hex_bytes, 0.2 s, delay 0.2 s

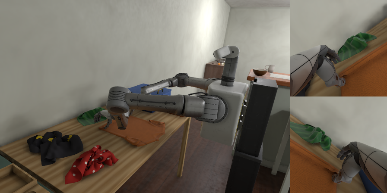R -113 609 1460, -36 91 21, -78 -42 46, 61, tips 12 12 134, 24 89 135, 6 90 135, -12 90 132. L -254 608 1215, -37 91 21, 78 42 -46, 61, tips 12 -12 134, 25 -89 135, 6 -89 135, -11 -90 132. Base. Camera 1426, 2 31 95, 100 -7 0

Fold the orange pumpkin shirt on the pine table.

7FC8718367F280880369880080080080080080080080080080080080080279A82D800800800694800800800800800800800800800800800800800800800
